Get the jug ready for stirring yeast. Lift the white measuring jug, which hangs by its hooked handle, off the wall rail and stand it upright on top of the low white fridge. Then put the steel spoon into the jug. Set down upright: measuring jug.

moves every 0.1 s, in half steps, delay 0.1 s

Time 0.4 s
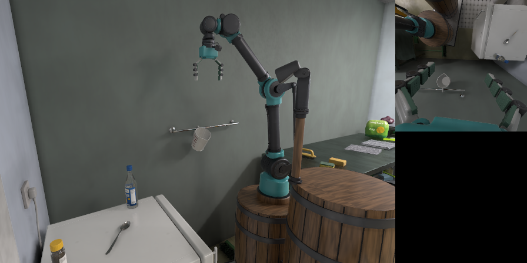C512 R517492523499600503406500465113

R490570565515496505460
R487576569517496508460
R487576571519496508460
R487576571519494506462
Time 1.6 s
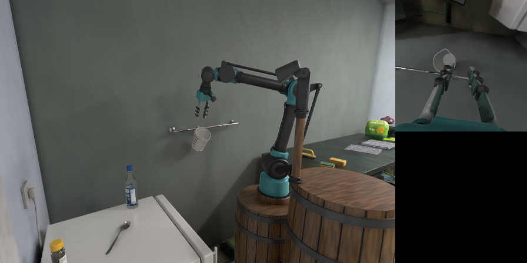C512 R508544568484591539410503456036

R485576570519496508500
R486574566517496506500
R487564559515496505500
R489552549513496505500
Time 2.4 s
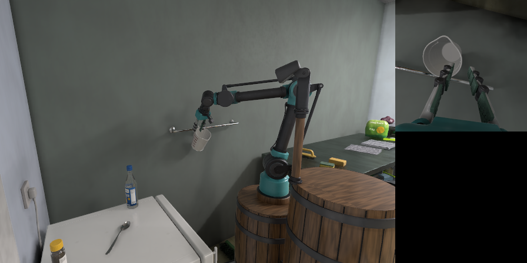C512 R504566588477582553412506453036

hold
R500496500
hold
hold
R500496498
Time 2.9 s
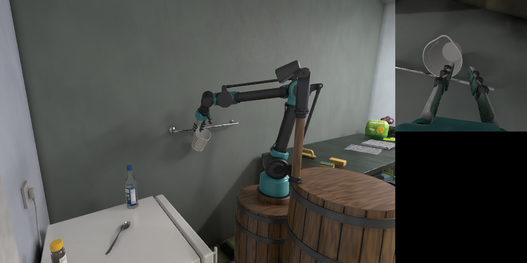C512 R503566588477582553412506453036

hold
hold
R500498500
R499506504
R496516511
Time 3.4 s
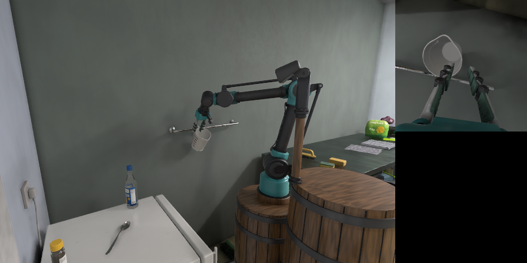C512 R503566588477582553412506453036

R491530521
R488544528
R487544530
R490538527
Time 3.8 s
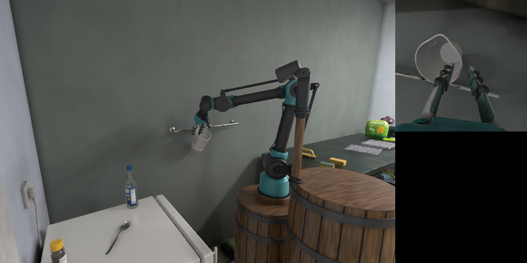C512 R501575594477582553412506453036

R494526517
R496514509
R499504504
R500500500
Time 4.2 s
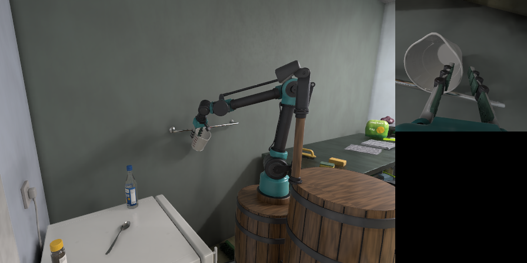C512 R499580597477582553412506453036

hold
R500498498500500500464
hold
hold
hold
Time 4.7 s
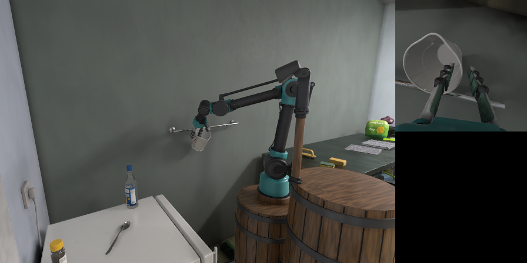C512 R499580597477582553412506453031

hold
hold
hold
hold
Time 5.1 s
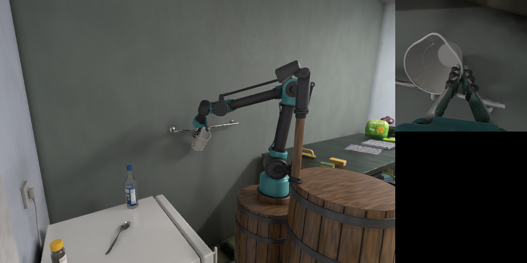C512 R499580597477582553412506453004

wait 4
R502498498
hold
hold
R503490497
R506478493
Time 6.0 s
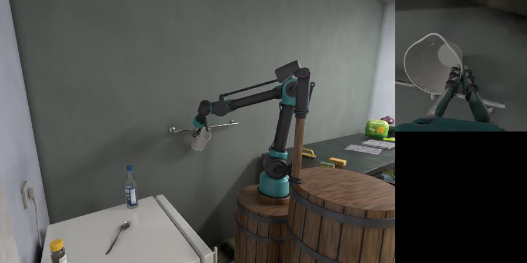C512 R500579597477582553412506453004

R511458486
R515442477
R522426466502500500500
R524418456
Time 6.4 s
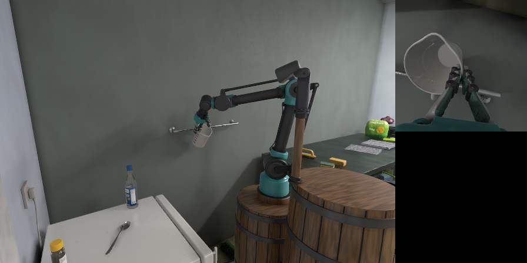C512 R502570593477582553412506453004

R520426447500500500500
R511442439498500500500
R497464430496502499500
R484486421495504497500
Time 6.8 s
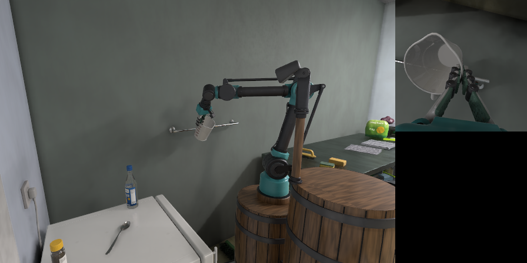C512 R505556579477583552412505453004

R470508414491504496500
R461524408489504496500
R457532405489504496500
R455534404489504496500
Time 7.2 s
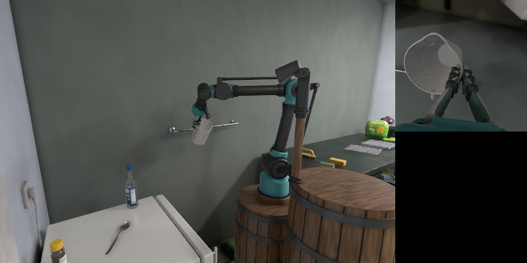C512 R498560560482587547410505456004

R455534404489504496500
R456534402489504496500
R456532402489504496500
R456534402489504496500
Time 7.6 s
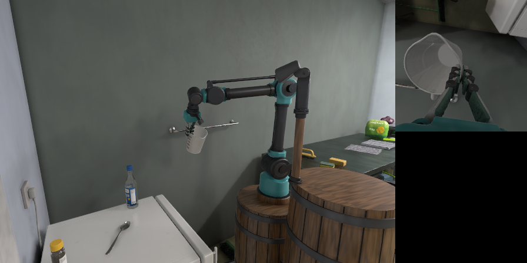C512 R488567540486590540409504459004

R456534402487504495500
R455534404487504495500
R455532404489504496500
R456532402489504496500
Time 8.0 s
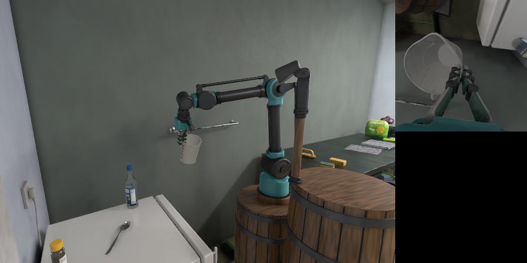C512 R480574522490594534408504461004

R456534402489504496500
R457534405489504496500
R457532405487504495500
R457532405487504495500
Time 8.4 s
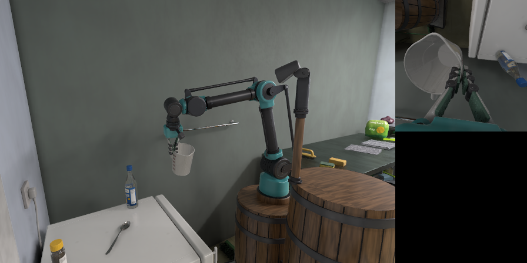C512 R469582498495597525407504464004

R457532405489504496500
R457532405489504496500
R457532405489506496500
R457532405489506496500
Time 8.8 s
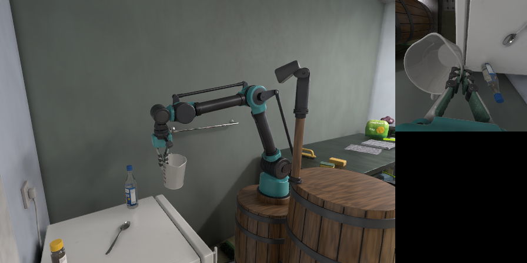C512 R459589478499598517405505468004

R457532407489504496500
R459532407489504496500
R460536410489504496500
R461540416491504496500
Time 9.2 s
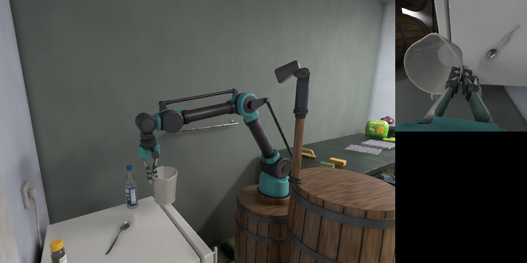C512 R450597458503599510405506471004

R465542425490504498500
R470544432492502498500
R477540448492502498500
R482534461
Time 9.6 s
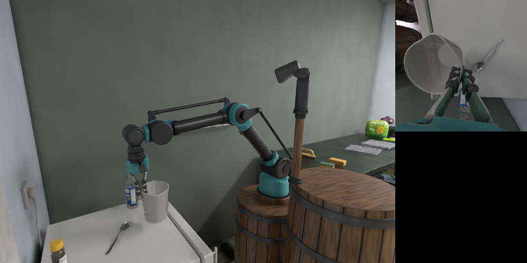C512 R443607443505600504404506472004

R489522475496502499500
R495512485
R499502494
hold
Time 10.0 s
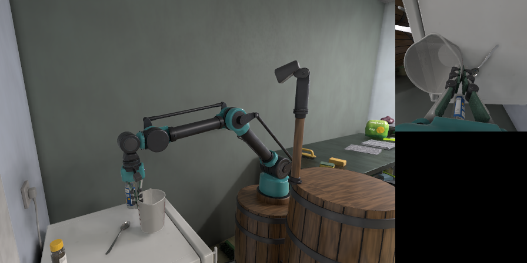C512 R441611439506600502404506473004

R502496500500500498500
hold
hold
hold
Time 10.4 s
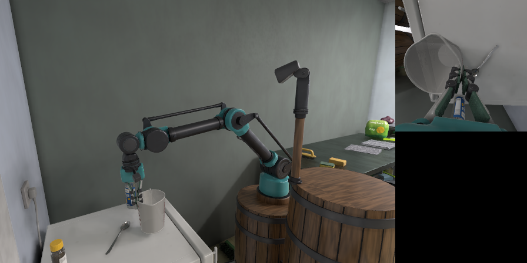C512 R441611439506600502404507473004

hold
R504494501
hold
hold
R502496500
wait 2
R502500500
R502506500
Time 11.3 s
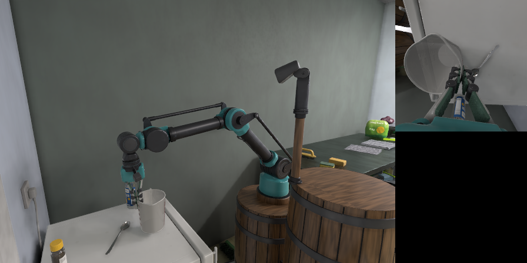C512 R442611439506600502404507473004

R502516500500500498500
R502522500
R502522500500500498500
R504518501
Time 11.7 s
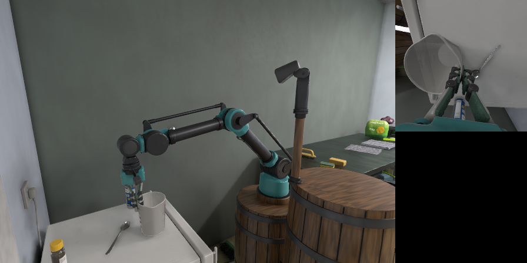C512 R442615440507600502404507473004

R502512500500500498500
R502508500500500500524
hold
hold
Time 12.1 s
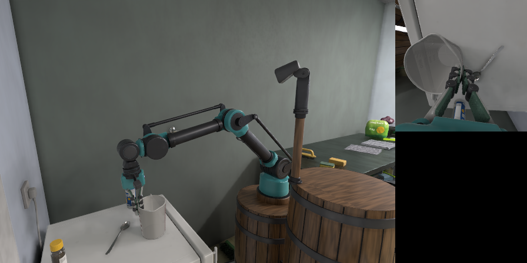C512 R442618440508600502404508473004

hold
hold
hold
hold
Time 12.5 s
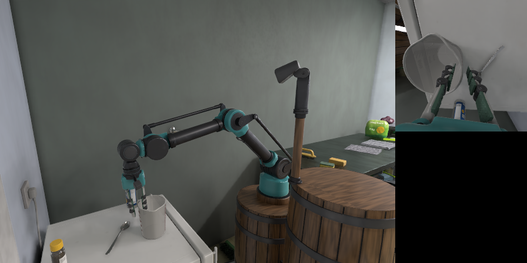C512 R442618440508600502404508473030

hold
R502482498
R502464498
R500440500
R498424500502500500500
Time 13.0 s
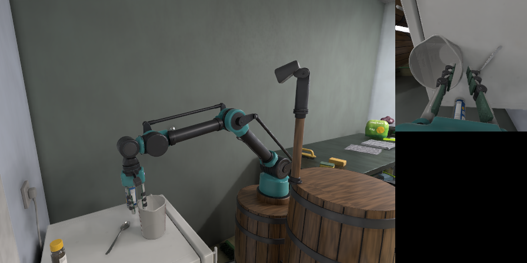C512 R442613439508600502404508473030

R495426495509500506500
R490442488514500511500
R481468482521500515500
R476488480529500519500
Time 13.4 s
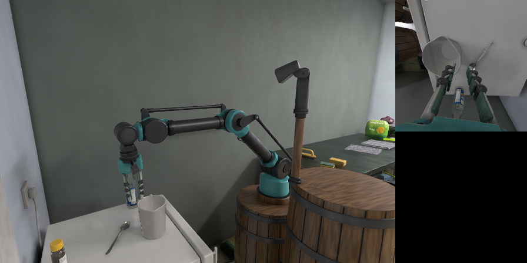C512 R439599437501599512404504474030

R474496476530502521500
R474496476530502523500
R474500478530500523500
R476504478530500521500
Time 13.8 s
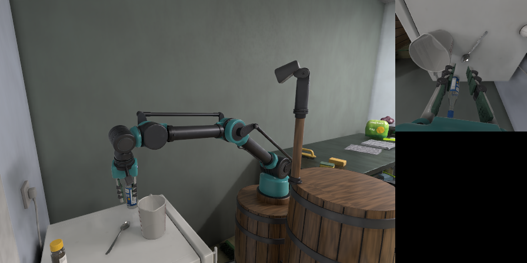C512 R433599432486593533403495474030

R478516479527500518500
R480532479521500515500
R483550484518500512500
R485564484512500509500
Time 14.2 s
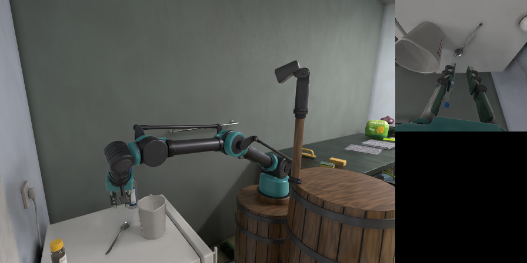C512 R428605429477585547404489473030

R488576487509500506500
R490584490
R494576490502500502500
R495562493
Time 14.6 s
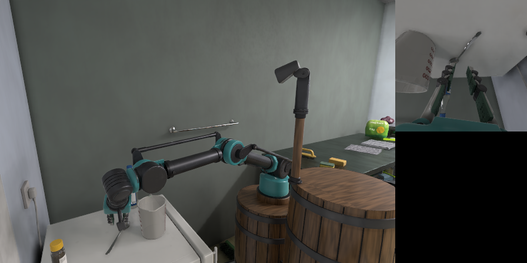C512 R425624426474581552405487473030

R499540496
R498524498
hold
R502500500
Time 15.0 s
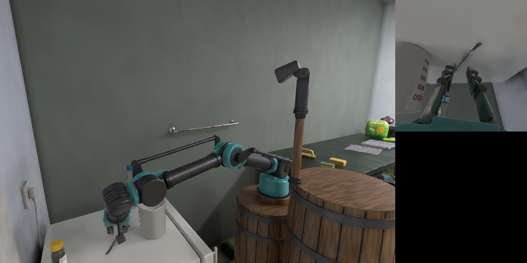C512 R425631425474581552405487473030

hold
hold
R502500502503502503495
R503502505505502507500
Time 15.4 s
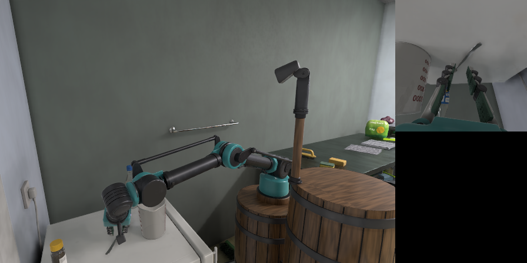C512 R425631425473581553405486473030

R502508511508502512500
R501514516508502512500
R495522522506502510500
R493526523505502505500
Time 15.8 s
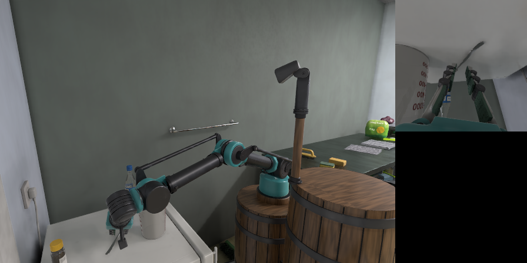C512 R424634428468576557406480474025

R491522521
R494518517
R496512511
R499506506
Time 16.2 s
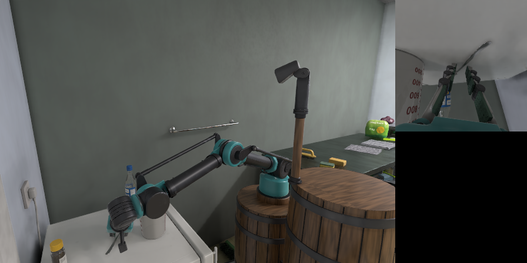C512 R422639432468575558406480474025

hold
hold
R502496500500500502475
hold
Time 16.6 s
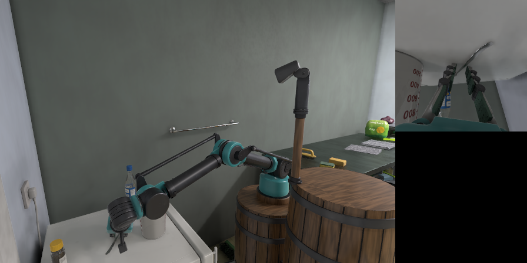C512 R422640432467575558406479474025

R502496500500500500500
hold
hold
hold
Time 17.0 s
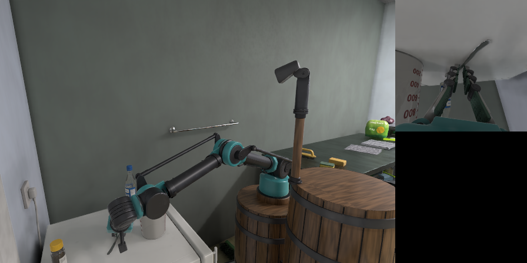C512 R422639433467575558406479474004

hold
hold
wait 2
R502490500
R502478500498500500500
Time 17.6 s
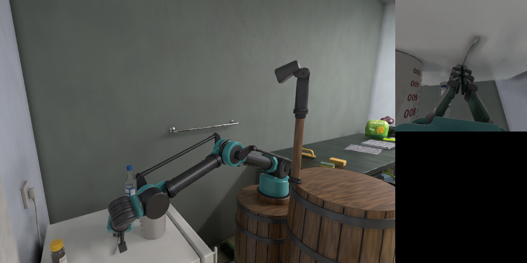C512 R422639432468575558406479474001

R504458501492500500500
R508442502484502499500
R511434504474502498500
R513432505468504497500
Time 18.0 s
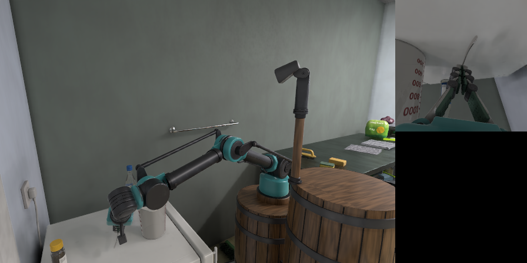C512 R423630432469580552405478477001

R515432505466504499500
R516432503464504498500
R515430505464504498500
R515430505464504496500
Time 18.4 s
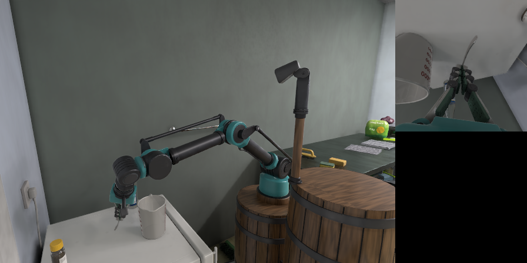C512 R426616433472591531404475486001

R517430506464504496500
R515430505464504498500
R516432503464504498500
R515432505464504498500
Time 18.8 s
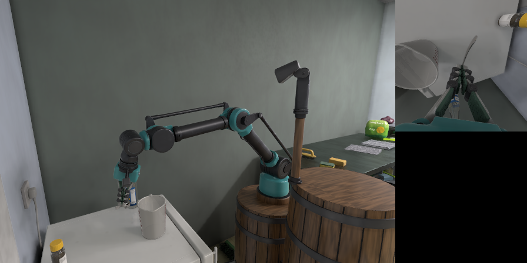C512 R429602434474596506403475496001

R517432506464504498500
R519434506464502498500
R523442505464502496500
R529454506462504496500
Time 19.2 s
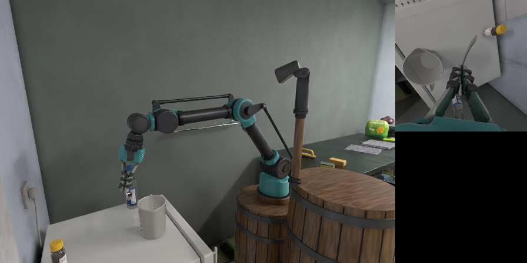C512 R432589435476596484403476504001

R539466510464504498500
R546476512464504498500
R554488514464504496500
R559498513466504497500
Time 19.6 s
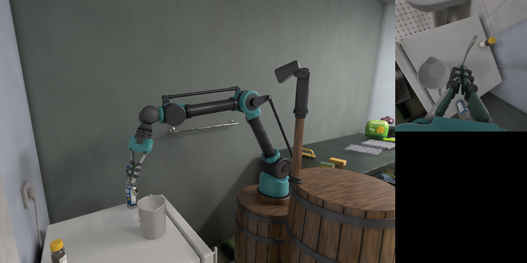C512 R441582437477587456403481514001

R553502511472502498500
R545502510476502497500
R531500507484502497500
R520500504490500498500
